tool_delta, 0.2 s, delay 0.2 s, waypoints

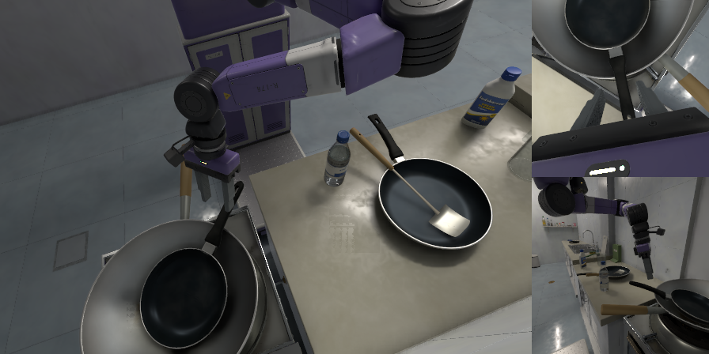R -164 531 301, -11 96 -25, -89 2 45, 55. Camera 1525, -8 83 56, 100 9 0

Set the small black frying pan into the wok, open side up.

R506499471500501500500
